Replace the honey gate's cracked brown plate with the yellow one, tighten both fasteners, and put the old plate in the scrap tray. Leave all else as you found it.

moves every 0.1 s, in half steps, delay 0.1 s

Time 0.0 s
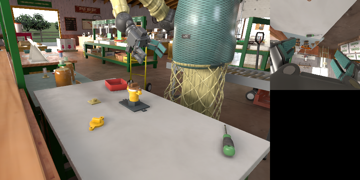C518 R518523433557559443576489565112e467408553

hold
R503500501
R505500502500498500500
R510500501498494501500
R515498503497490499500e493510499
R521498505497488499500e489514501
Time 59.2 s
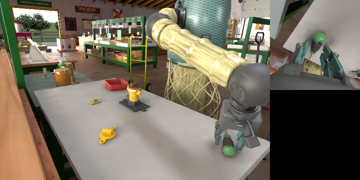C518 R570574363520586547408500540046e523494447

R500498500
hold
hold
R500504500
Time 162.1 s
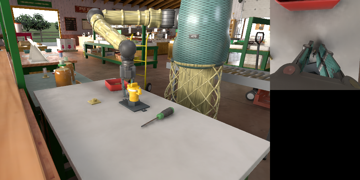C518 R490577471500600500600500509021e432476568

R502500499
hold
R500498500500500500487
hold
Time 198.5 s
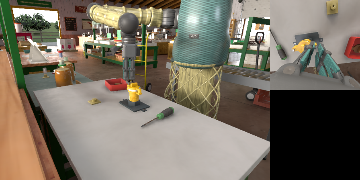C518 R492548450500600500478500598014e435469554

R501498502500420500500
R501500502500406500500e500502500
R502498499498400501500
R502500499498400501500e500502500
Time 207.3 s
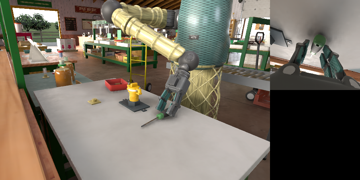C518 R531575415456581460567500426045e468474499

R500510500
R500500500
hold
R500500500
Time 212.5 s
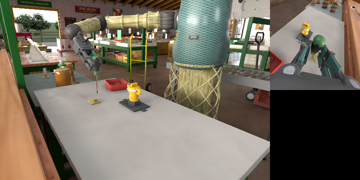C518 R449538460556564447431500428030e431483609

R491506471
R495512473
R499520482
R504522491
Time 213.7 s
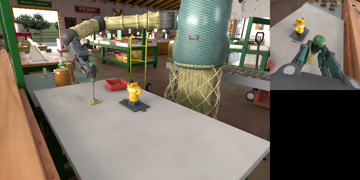C518 R447544452555564447431500428030e430485601

R502506499
R503506501
R502498499
hold
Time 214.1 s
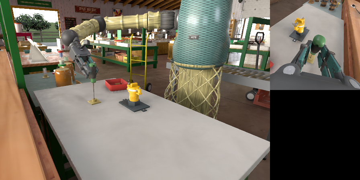C518 R447545452555564447431500428030e430485600

hold
hold
hold
hold
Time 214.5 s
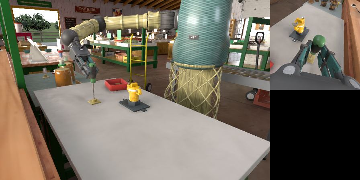C518 R447545452555564447431500428030e430485600

R493502508493500492500
R486504517485500485500
R482504521481500483500
R483506519485500485520
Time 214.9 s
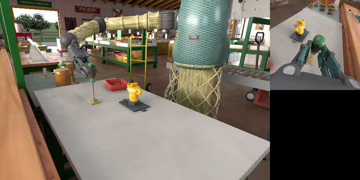C518 R445545455560556443431500428030e431487603

R491504509493500490500
hold
hold
R502498499501500502500
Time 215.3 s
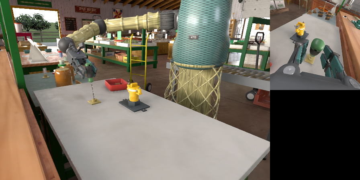C518 R443546456563549440431500428050e431490606

R502498499506500506500
R502498499512500514500
R505498497519500519500
R507496496524500523500
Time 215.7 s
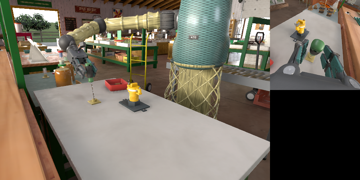C518 R443546456559557443431500428050e431488605

R504496495526500527500
R503496496527500529500
R503496496528500530500e497474461
R504496495528500530500
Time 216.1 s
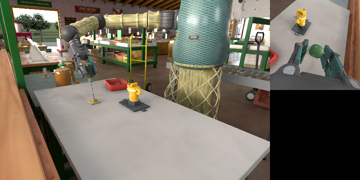C518 R443546456546577456431500428050e430481600

R504496495527500529500
R503496496527500529500
R503494496525500525500
R503496496520500521500
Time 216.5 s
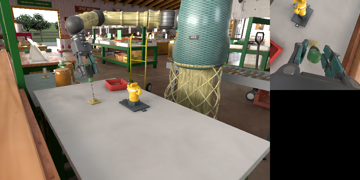C518 R444545455528592473431500428050e430475591

R504498498517500518500
R504498498514500513500
R502498499508500507500
R502498499
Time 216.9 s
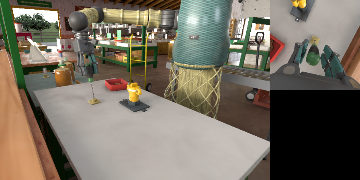C518 R444544455517597484430500428050e430471584

hold
hold
hold
hold
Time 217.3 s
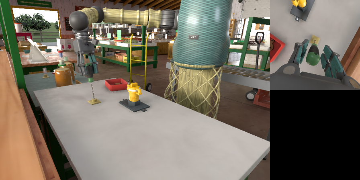C518 R444544455517597484430500428050e430470583

hold
R502498499
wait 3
R498500505496500500490e499508514
R497500511494500501465e498512522
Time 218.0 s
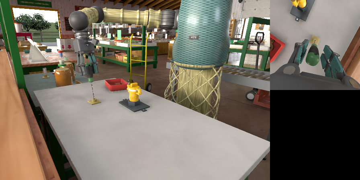C518 R444544454517597484431500428050e430470583

R498500508496502500500
hold
R502500499500500500500
hold
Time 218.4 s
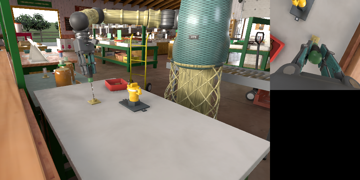C518 R443544456517597481430498429028e430472586

hold
R499486503
R496472505
R495464507
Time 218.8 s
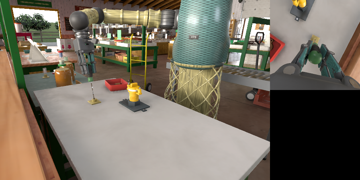C518 R443543456517597481430498429028e430471586

R497464506500498500500
R504462500501486502500
R513460491502472504500
R533462477505454504500e503492455
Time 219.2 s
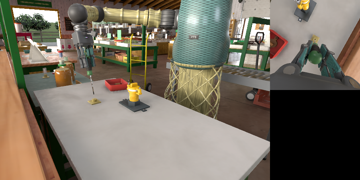C518 R443535457517597482435498424028e430469588

R550466466505436504500
R563468461504424507500
R571464459502416508500e513478420
R577462462500414509500e515482423
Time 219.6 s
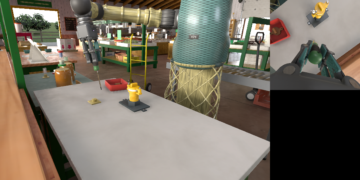C518 R453528450519598494480498402028e431466575

R580462463500414509500e518482424
R582464467499416510500e520478428
R584466470498414508500e519484435
R585468476497414506500e519486442
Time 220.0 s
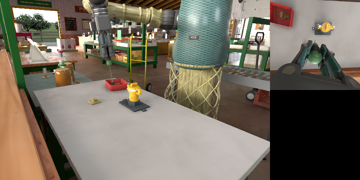C518 R471520442512599504543499410028e435461559

R583470480495416507500e520480448
R578476485494416506500e519482455
R576478488493416504500e516492462
R569486490493420504500e512496471
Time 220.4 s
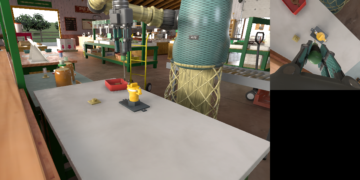C518 R488514438504600506588499453028e439458547

R561492492492424502500e511498474
R550504496494432501500e507506480
R538512498496442500500e503508489
R529518498497454499500e501514493
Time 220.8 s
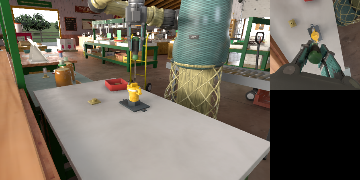C518 R500514436500600502600500506028e441457541

R520520498497466499500
R512512500497480499500
hold
R500498500
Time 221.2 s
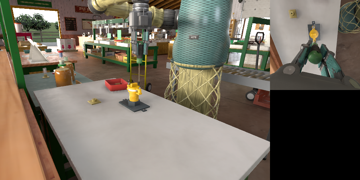C518 R504517436500600500596500528028e442460540

hold
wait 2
R501500502
hold
hold
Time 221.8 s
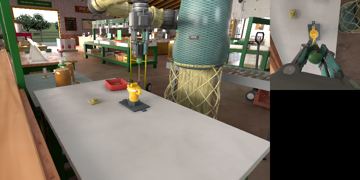C518 R503517436500600500596500527028e441460540

hold
R504504491
R508508485
R507510487
R504510495
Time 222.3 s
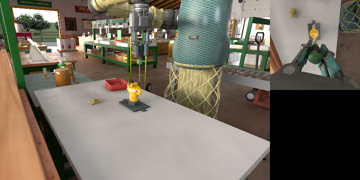C518 R504518435500600500596500527028e442460538

R503510501500510500500
R501510502500526500500e501506497
R500506500500552500500e500502500
R500506500500576500500
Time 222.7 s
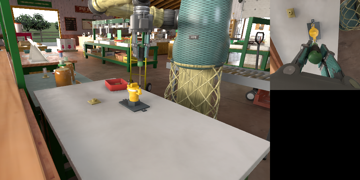C518 R504520434500600499598500518028e442460538

R500506500500588500500e503496496
R503506501500592500500
R503506501502592499500e503496496
R503506501502590499500
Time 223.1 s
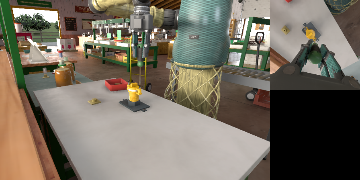C518 R505520434500600499591500459028e443459538

R502506499502590499500e500498500
R500506500501592497500
R503506501501592497500e502494499
R503504501502590499500e503496496
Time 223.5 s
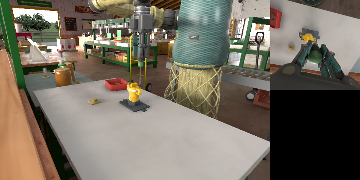C518 R505520434500600499545499411028e443457538

R504504500502590499500
R502504499501590497500e502494499
R502504499501590497500
R502504499501590497500e503496496
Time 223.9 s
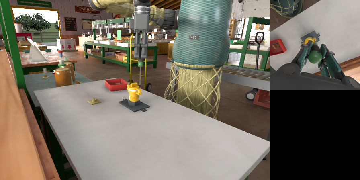C518 R505520434499600499480499402028e443455537

R502504499501592497500
R502504499501584497500e502494499
R503504501501552497500
R504504500501520497500
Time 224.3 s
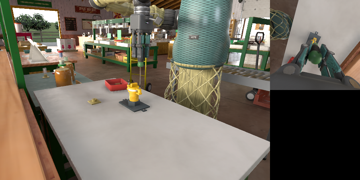C518 R504520434499600500424499435028e444453537

hold
hold
R500504500501544497500e497504504
R496506500501588497500
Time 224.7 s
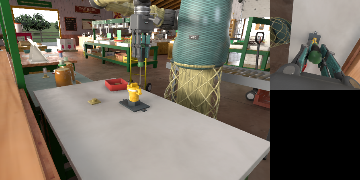C518 R505520434499600500418499442028e444452537

R496506502501602497500e498494505
R500506500499602498500e499496503
R500506500500602500500
R500506500502602499500e504490498
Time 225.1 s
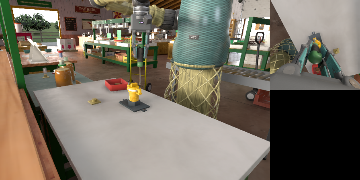C518 R504520434500600499400500508028e444451538

R502506499500602500500
R503506501500602500500e504490498
R501506502499602498500
R500506500499602498500e501492502
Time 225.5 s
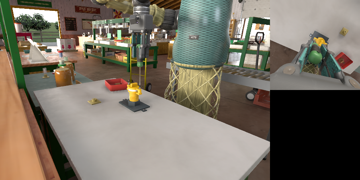C518 R504520434499600500434500575028e445447537

R502506499501602497500
R502506499499602498500e504490498
R502506499499604498500
R502506499499604498500e502488504
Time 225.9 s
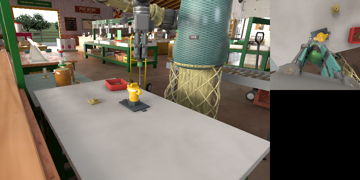C518 R504520434500600500503500600028e446444538

R502506499499584498500
R502506499500542500500
R502506499500512500500
hold
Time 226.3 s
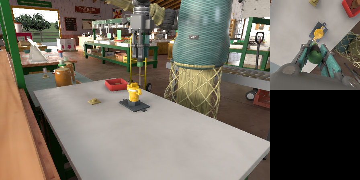C518 R504520434500600500556500583028e447441537

R500506500
R500502500
R501492502
R501488502500480500500e496506505
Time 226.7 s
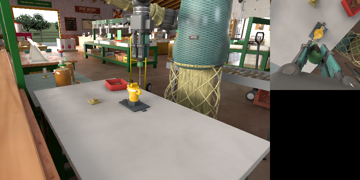C518 R504520434500600500557500582028e447441538

R500490500500440500500e493516504
R498496501500410500500e494518501
R499500498500400500500
R499500498498400501500e496516500
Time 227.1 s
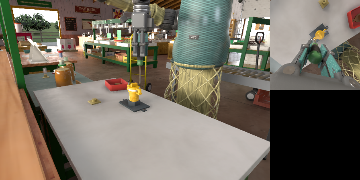C518 R504519434500600500522500598028e446443538

R502498499498400501500e496518500
R500498500500400500500e496518500
R500500500501400502500e496516500
R502500499501398502500
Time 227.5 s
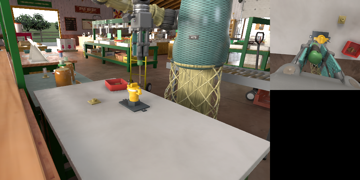C518 R504519434500600500449500586028e445446538

R502498499500398500500e497512499
R502500499500400500500e496518500
R502502499498400501500e496518500
R501500497498398501500e497514499
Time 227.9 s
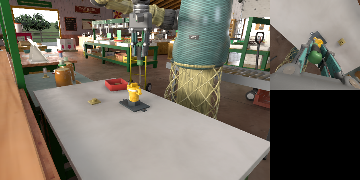C518 R504519434500600500404500528028e444450538

R502498499501398502500e497514499
R503498501501400502500
R504498500500398500500e497514499
R502500499500398500500
